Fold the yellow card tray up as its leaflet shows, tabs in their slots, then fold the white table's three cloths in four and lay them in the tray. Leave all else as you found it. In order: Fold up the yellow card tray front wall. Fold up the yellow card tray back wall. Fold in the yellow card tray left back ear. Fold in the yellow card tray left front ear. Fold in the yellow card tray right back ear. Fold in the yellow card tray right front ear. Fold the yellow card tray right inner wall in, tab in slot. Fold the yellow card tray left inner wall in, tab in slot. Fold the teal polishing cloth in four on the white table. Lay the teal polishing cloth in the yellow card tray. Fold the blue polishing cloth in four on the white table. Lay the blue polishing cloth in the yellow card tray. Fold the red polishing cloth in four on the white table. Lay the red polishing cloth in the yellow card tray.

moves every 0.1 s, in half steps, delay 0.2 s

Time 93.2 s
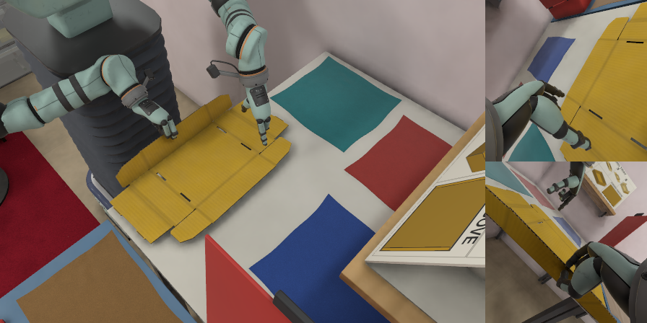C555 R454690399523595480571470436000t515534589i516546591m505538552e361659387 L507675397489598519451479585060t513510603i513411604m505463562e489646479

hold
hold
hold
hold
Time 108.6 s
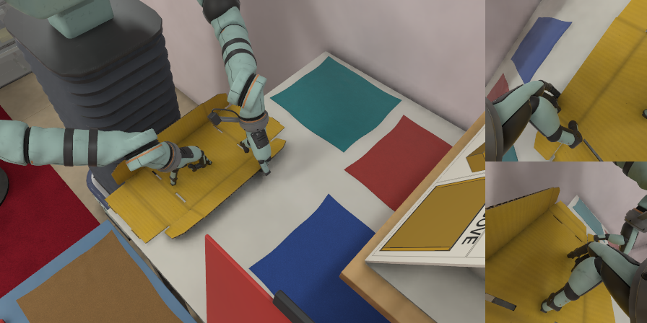C555 R469695378500600500582500558061t513489603i515589604m505537562e383626355 L505692384482595524442470576028t513488590i513431592m505464562e485641464

L484484515487502490500i501507498
L481486515487502490500
Rt501505501i498498500 L480488517486500491500
Ri497498500 L479492518486500491500
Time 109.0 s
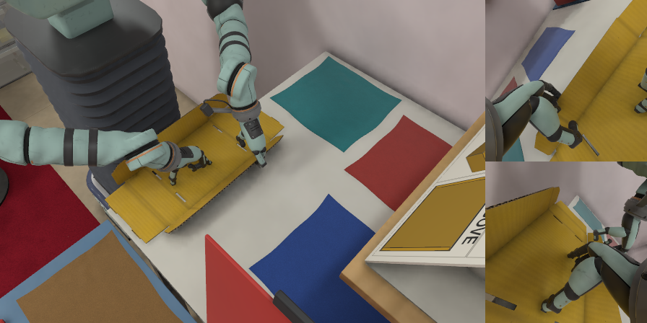C555 R469695378500600500582500558061t513489602i514590604m505537562e383626355 L503689387489598515441481578027t513488590i513433592m505463562e487644471

L479496518487502490500
L479498518487502490500
L480500520490502493500m500500501
L479502518493500496500i501506498
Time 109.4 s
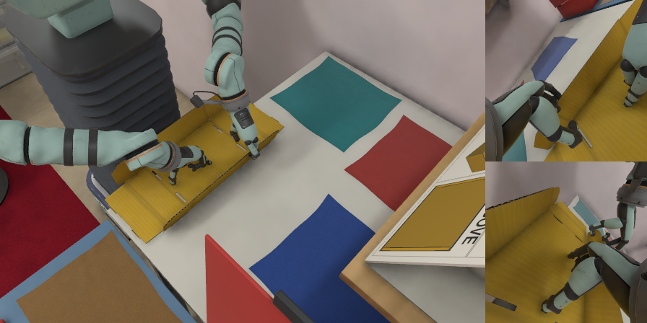C555 R469696378500600500582500558061t512489602i513589604m505537562e383626355 L499688390497600505440494580027t513488590i513433591m505463562e486649479

Ri498498500 L480504517
Ri498498500 L483506517
Ri498499499 L484508515500502500500
Ri498499499 L486508514
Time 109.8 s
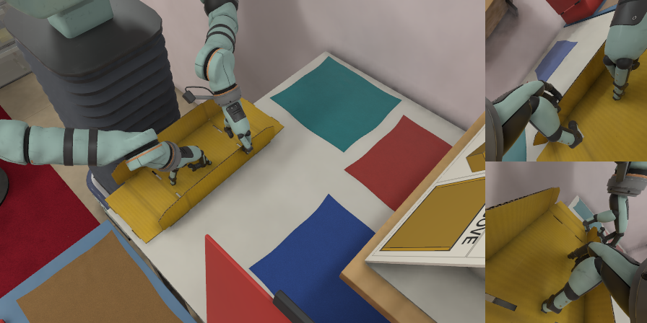C555 R469695378500600500582500558061t512489602i513589604m505537562e383626355 L496688393500600500439500580027t513488590i513434591m505463563e484652485

Ri498500499 L487508513
Ri498500499 L489508511i501504500
Ri498500499 L490508510
Rt502505501i498501499 L493506507i500503500
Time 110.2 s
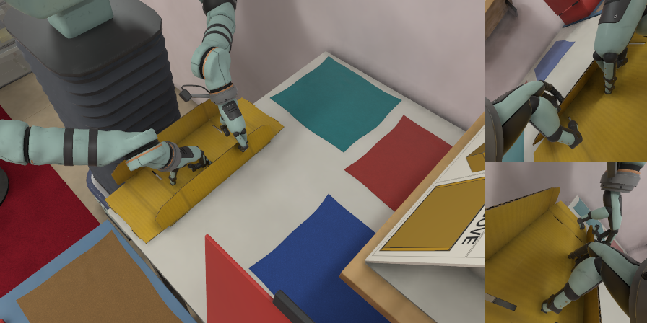C555 R469695378500600500582500558061t512489602i513589604m505537562e383626355 L493689395500600500440500580026t513488590i513435590m505463563e483654488

L494504506i500503500
Ri499501499 L496504504
Ri499502498 L496504504i500503500
hold
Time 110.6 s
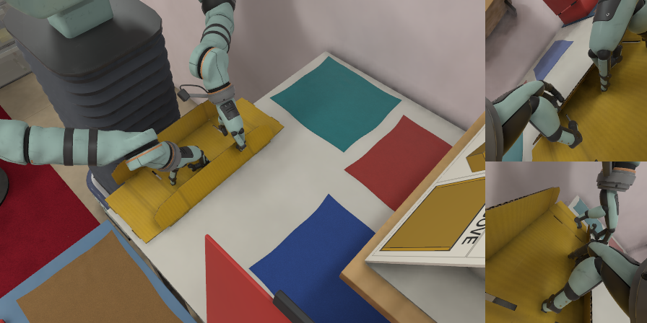C555 R468695378500600500582500558061t513489602i512589604m505537562e384626355 L492690396500600500440500580026t513488590i513435591m505463563e482654489

Ri499502498 Li500502500
Ri499502498
Ri499502498
Ri499502498 Li500502500
Ri499502498 Li500502501
Ri499502498 Li500501501
Ri499503498
Ri499503498
Ri499503498
Li500501500
Rt502504501
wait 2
Ri500503498 Li500501500
Ri500503498 Li500500501
Ri500503498
Li500500501
Rt502504501i499503498 Li500501500
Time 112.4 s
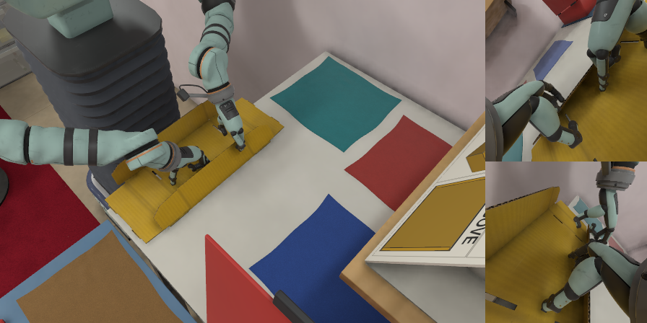C555 R468696378499600500582501558061t513489602i513591603m505537562e384626355 L492690397500600500440500580027t513488590i513434592m505463563e482654490

Ri499503498 Li500500499
Ri499503498
Ri499503498 Li500501500
Ri499503498
Ri499503498
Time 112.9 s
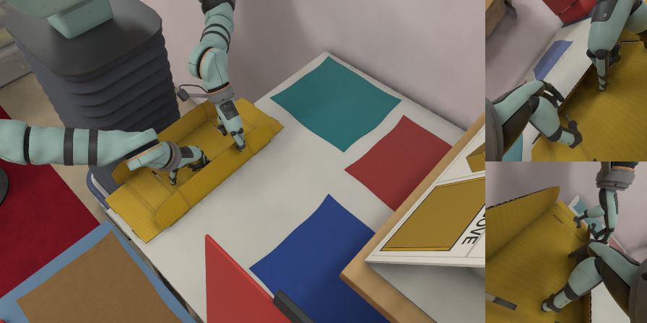C555 R468696378499600500582501558062t513489602i513591603m505537562e384626355 L492690397500600500440500580027t513488590i513432591m505463563e482654490

Ri499503498 Li500502500
hold
hold
Li500503500
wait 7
Li501504501
hold
hold
Ri500503498 Li500503500
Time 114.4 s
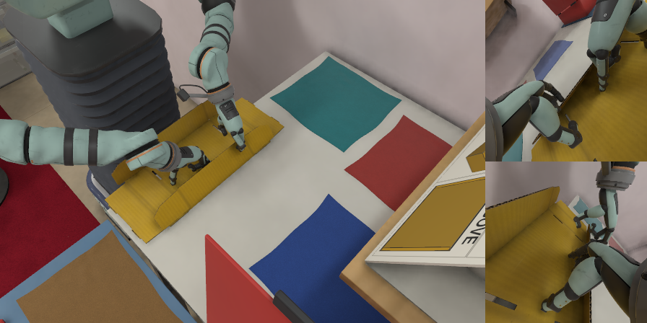C555 R468696378499600500582501558062t513490602i513591603m505537562e384626355 L492690397500600500440500580027t513488590i513433591m505463563e482654490

Ri500503498
Ri500502498
Ri499502498
R499510501i499502498 Li500502499
hold
Rt502505501
Ri499503498
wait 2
Ri499502498
Rt501505501i499502498
Ri499502498
Ri499502498
Ri499502498
Ri499502498 Li500502499
Ri499502498
Ri499502498
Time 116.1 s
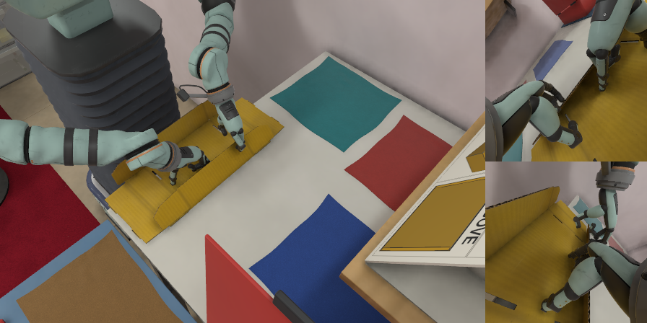C555 R469696378499600500582501558061t513490602i513591603m505537562e384626355 L492690397500600500440500580027t513488590i513434591m505463563e482654490

Ri499502498 Li500502500
Ri499502498
Ri499502498
Ri499502498
Ri499502498
Ri499502498
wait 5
Ri500502498
Ri500502498 L501500501
Ri500502498 L503498500i500503500
Ri499502498 L504494496i500503501
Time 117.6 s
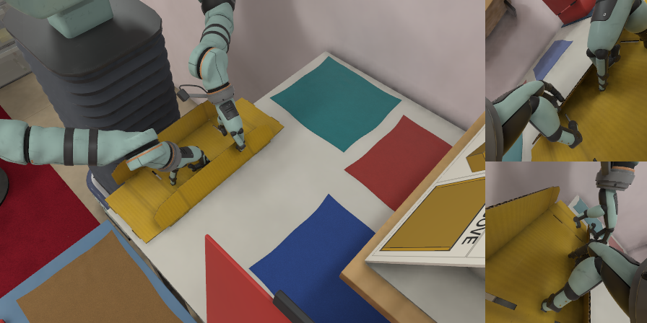C555 R469696378499600500582501558061t513490602i513591603m505537562e384626355 L492690397500600500440500580027t513488590i513433591m505463563e482654490

Ri499502498 L509490492
Rt500505501i499502498 L513488487
Ri499502498 L516490485
Ri499502498 L517492483
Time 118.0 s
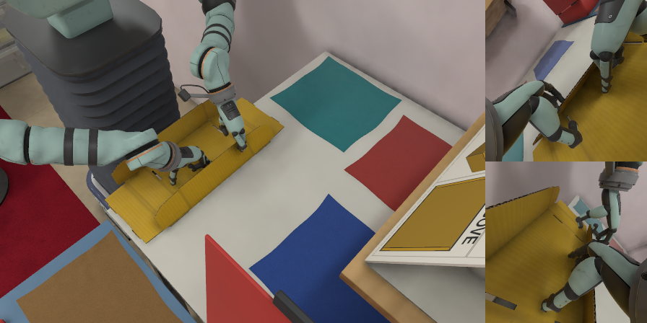C555 R469696378499600500582501558061t513490602i513591603m505537562e384626355 L493689395500600500440500580027t513488590i513434592m505463563e482654488

Ri499502498 L519494482503500503500e516484476
Re501502501 L520496483507500504500i500500499
L520498483510500507500i500499499
Ri500502498 L519502482513500510500i500498499
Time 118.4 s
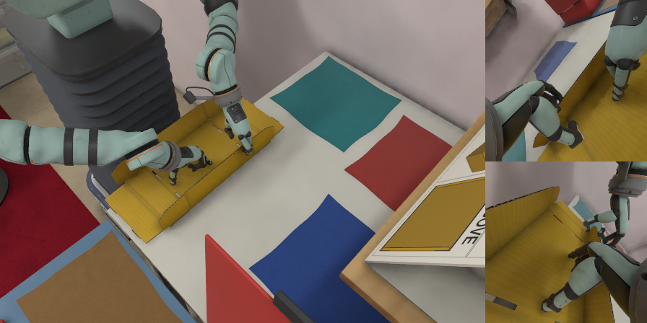C555 R468696378499600500582501558061t513490602i513591603m505537562e384626355 L497688392499600501440498580026t513488590i513436592m505463563e485651484

Ri500502498 L516504485513500510500i500498500m500501500
Rt501505501i500502498 L514506486513500510500
Ri500502498 L513508487511500509500
Ri500502498 L510508490510500507500
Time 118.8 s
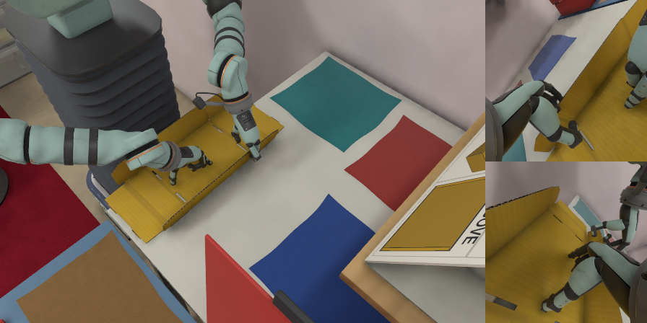C555 R469696378499600500582501558061t513489602i513591603m505537562e384625355 L501688388493599510441487579027t513488590i513434591m505463562e487647476

hold
Ri499502498
Ri499502498 Lm500499502
Ri499502498
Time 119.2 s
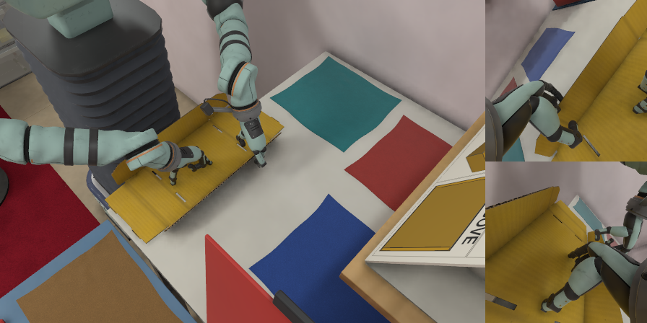C555 R469695378499600500582501558061t513489602i513591603m505537562e384625355 L503689386488598517441479578026t513488590i513433591m505464561e487643471

Ri499502498
Ri499502498
Ri499502498 Lm499500501
Ri499502498
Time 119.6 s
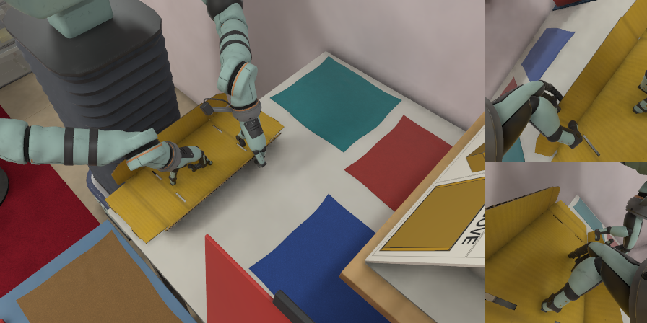C555 R469695378499600500582501558061t513489602i513591603m505537562e384625355 L503689386488598517441479578027t513488590i513433591m505463562e487643471

Ri499502498
Ri499502498
Lm500500501
hold
Ri500503498
Ri500503498
Ri500502498
Ri499502498 Lm501500501
Ri499502498
Ri499502498
hold
Lm500501501
hold
hold
hold
Lm499500500
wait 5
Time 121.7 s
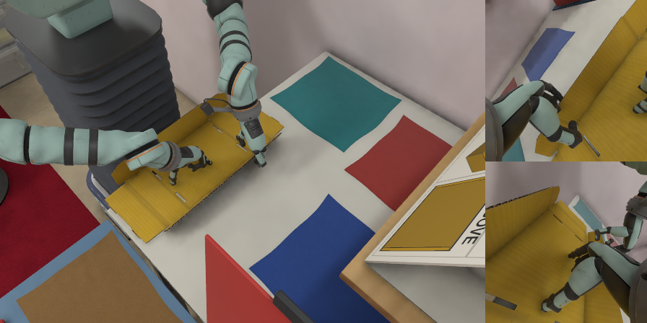C555 R469695378499600500582501558061t513490602i513591603m505537562e384625355 L503689386488598517441479578027t513488590i513433591m505464562e487643471

L500500506501500501500t500502500i500498500
L501496510503500503500t499503501i499497500
L504492513504500501500t499504501i499496501
Ri500502498 L504490513504500501500t500502501i500498501
Ri500502498 L504490513503500503500t500503503i500497503
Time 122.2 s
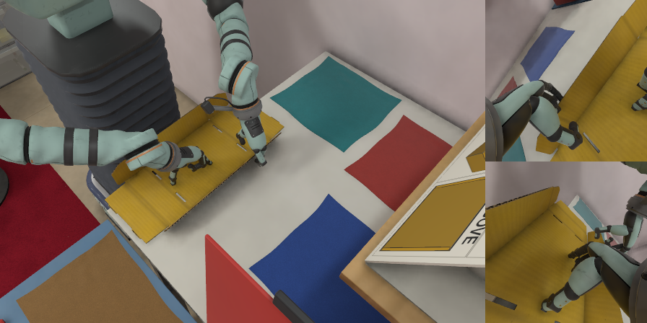C555 R468695378499600500582501558061t513490602i513591603m505537562e384625355 L503688387487597518442477578030t513490591i513431591m505464562e488643471

Ri500502498 L504490513503500503500t501503503i500497503
Ri499502498 L505490511503500503500t500503504i500496505
Ri499502498 L505490511503500503500t500502502i500498502
Ri499502498 L504490510503500503500t500504504i500497504
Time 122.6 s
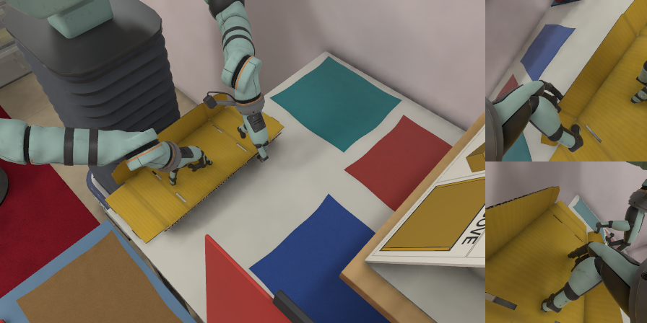C555 R469695378499600500582501558061t513490602i513591603m505537562e384625355 L504686390485597520442475577036t513494594i513427595m505464563e488644473

L503490511504500501500t500503503
Rt500505500 L504490510504500501500t500504505i500496505
L505490511503500503500t500502502i500498502
Rt500505501 L505490511503500503500t500503505i500497504
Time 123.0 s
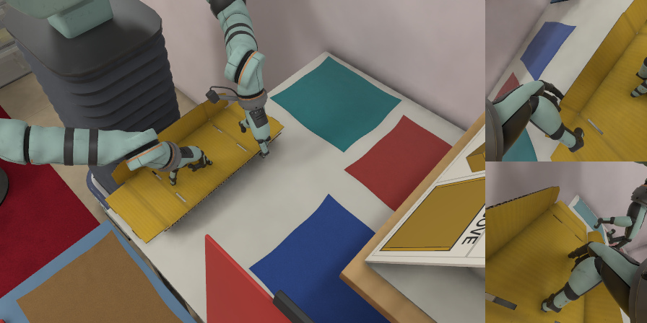C555 R469695378499600500582501558061t513490602i513591603m505537562e384625355 L505684392484596523442472577042t513498598i512423599m505464563e489643473

Rt500505501 L504492513503500503500t500502503i500499502
L507496516t501503503i500497503
L511502517t500502502i500499502
L512504519t500503501i500497501
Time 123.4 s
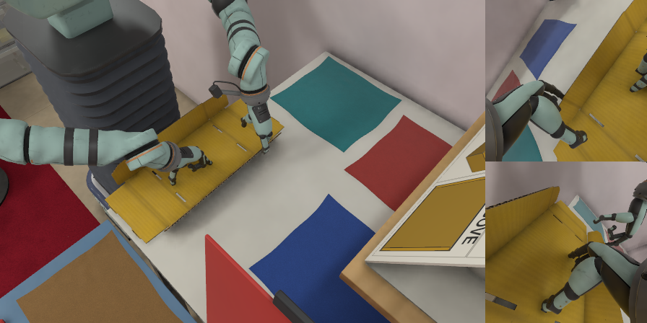C555 R469696378499600500582501558062t513489602i513591603m505537562e384625355 L506683395482595525443469576047t513501603i512419603m505464563e490643474

L512504519i500499501
L512504519t500504500i501497500
L512504519t500502500i501499500
L512502519t500504499i501497499
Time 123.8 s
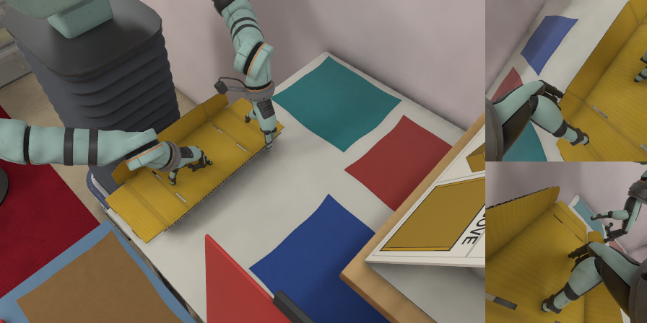C555 R468696378499600500582501558062t513490602i513591603m505537562e384625355 L509684399482595525443469576052t513505604i512415605m505464563e491644478

L514502520i500498499
L511504520t500504499i500497499
L510504519
Ri500501499 L501498518t500501500
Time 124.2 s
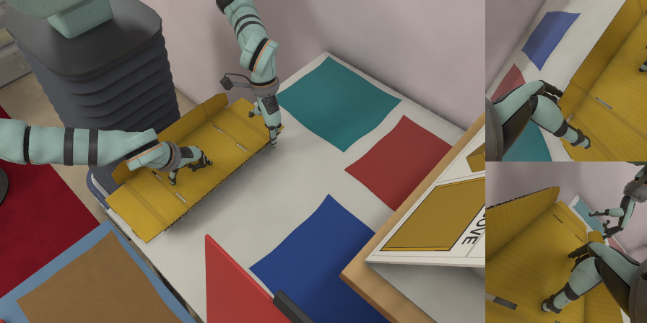C555 R468696378499600500582501558062t513490602i513591603m505537562e384625355 L511685403482595525443469576057t513509604i513413604m505464563e492645482

Ri500501499 L490492515
Ri500501499 L483488517
Ri499502499 L480486517
Ri499502498 L477484517
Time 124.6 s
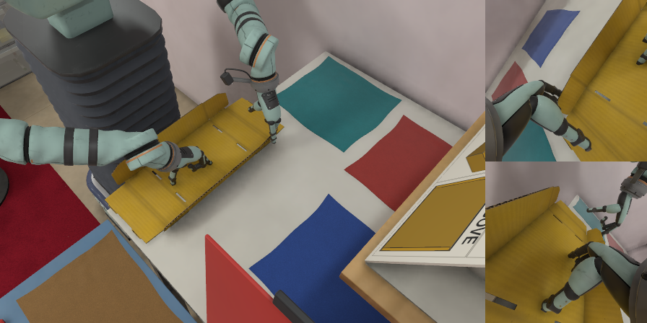C555 R469696378499600500582501558061t513489602i513591603m505537562e384625355 L511684407482595524443469576060t513511603i513411604m505464563e492646485

L473486515
Ri499501499 L470486509
Ri499501499 L467486504
Ri499501499 L466488500501500501500
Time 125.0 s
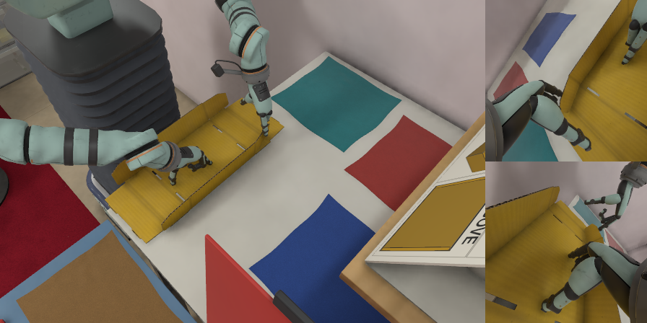C555 R469696378499600500582501558062t513489602i513591603m505537562e384625355 L505681410482595524443470576060t513510603i513410604m505464563e491648489

L468490495
L469492488
Ri500502499 L471494484
L472494480i501501500
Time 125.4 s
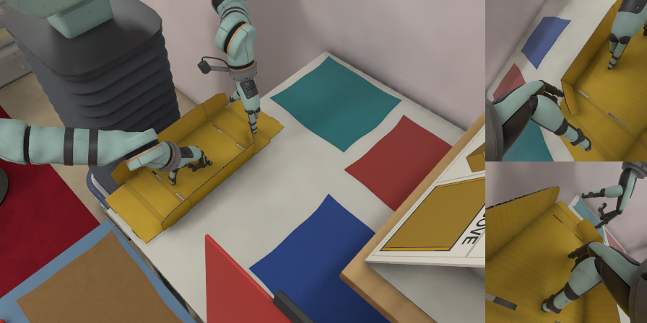C555 R468696378499600500582501558061t513489602i513591603m505537562e384625355 L498679410481595525443469576060t513510603i512410604m505464563e489650488

L476496478
L481500477i501501500
L485502476
L488502476
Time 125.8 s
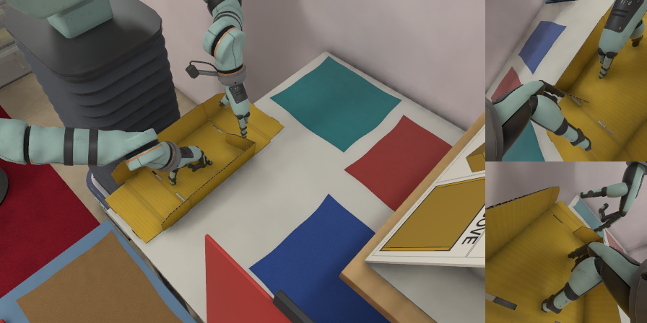C555 R468696378499600500582501557062t513489602i513591603m505537562e384625355 L492679405481595525443469576059t513510603i512412604m505464563e486650484

L490502479
L495502480i501500500
L499502482i501502501
Ri499502499 L500502486i501503501
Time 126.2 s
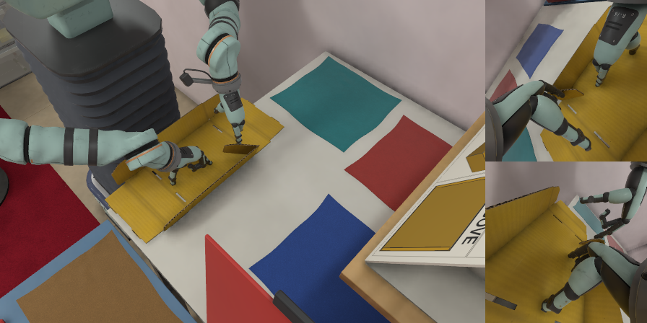C555 R468696378499600500582501557061t513489602i513591603m505537562e384625355 L490680400481595525443469576059t513510603i513413604m505464563e485649479

L500502489i501503501
L502502493i501503501
hold
Ri499501499 L500498500i500502500
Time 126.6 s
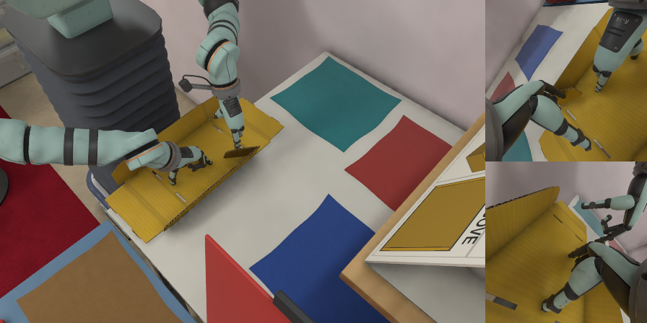C555 R468696378499600500582501557062t513490602i513591603m505537562e384625355 L490681397481595525443469576057t513510603i514417605m505464563e485648476

hold
Ri499500499
Ri499501499
Ri499501499 Li499501500
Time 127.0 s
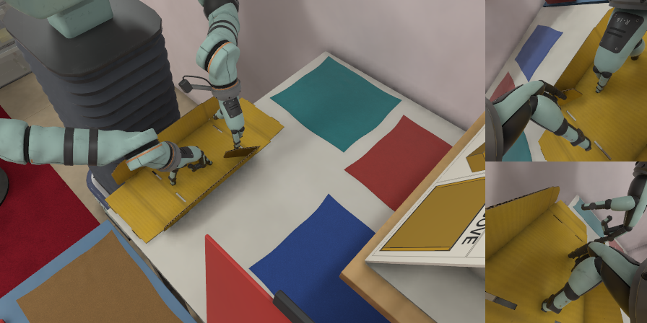C555 R468696378499600500582501558061t513490602i513591603m505537562e384625355 L490681396481595525443469576056t513510603i514420605m505464563e485648476

Ri499501499 L501500499
Ri499501499
Ri499501499 Li500501501
Li500501501
hold
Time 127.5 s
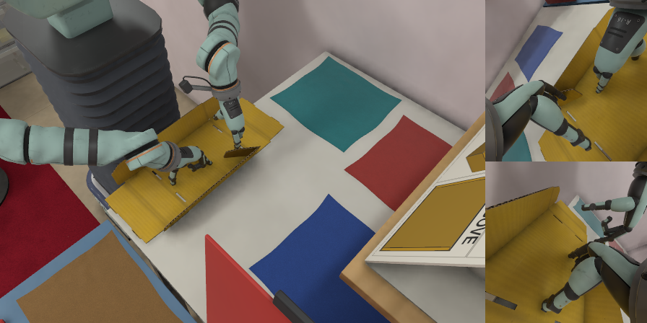C555 R468696378499600500582501558061t513490602i513591603m505537562e384625355 L490681396481595525443469576055t513510603i513421605m505464563e485648476

hold
Li501500500
Ri500501499 Li501499500
Ri500501499 Li501498499
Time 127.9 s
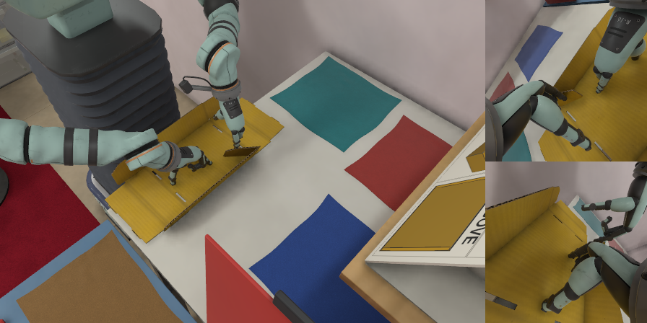C555 R468696378499600500582501558061t513490602i513591603m505537562e384625355 L490681396481595525443469576055t513510603i513422606m505464563e485648476

Ri500501499 L501500499i500497499
Ri499501499 L502502493i500497499
Ri499501499 L502504487
L504502487
